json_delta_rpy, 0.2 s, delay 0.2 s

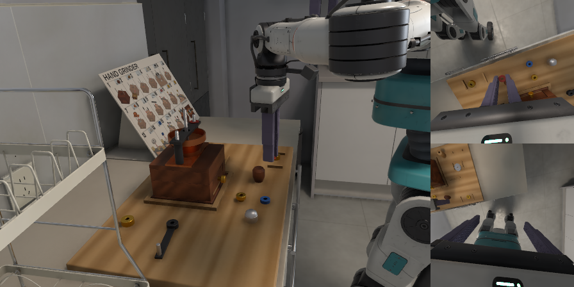R 305 6 347, 0 0 -100, 0 -100 0, 128. L 289 353 90, 0 0 -100, -16 99 0, 20. Base. Camera -36 998 415, 56 -74 -38, -81 -58 -5

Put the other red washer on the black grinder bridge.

{"left": {"position": {"x": 20.1, "y": 28.9, "z": 28.7}, "rotation": {"roll": -0.1, "pitch": 0.0, "yaw": 3.4}, "grip": 0.00}}
